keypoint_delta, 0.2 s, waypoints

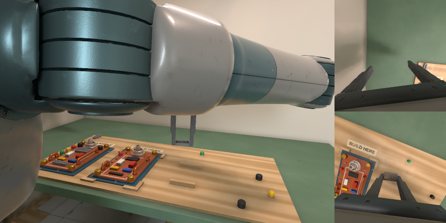R 57 246 702, 0 100 0, 100 0 -8, 48. L -474 216 1013, 0 100 0, 100 0 -5, 128. Base. Camera 328, 1 20 98, 100 -3 0

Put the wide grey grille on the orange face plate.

R430500493511500503490500495 L500500500500500500500500500 B500500501
